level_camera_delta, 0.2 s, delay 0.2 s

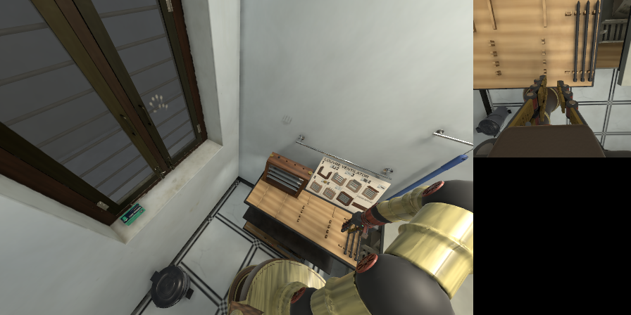R 621 944 253, 0 100 2, 84 2 -55, 21. Base. Camera 1158, 0 77 64, 100 0 0

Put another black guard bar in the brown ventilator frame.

R545582419498500499500 B500500500
